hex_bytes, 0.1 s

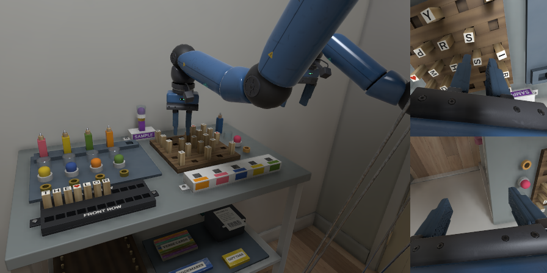R 310 227 907, -13 98 12, -87 -6 -50, 94. L -55 319 820, 0 100 -1, -100 0 -6, 27. Base. Camera 1255, 2 38 93, 100 -6 0

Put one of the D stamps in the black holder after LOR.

8008008008008008000006E979E80C800801A5FB5B800800800
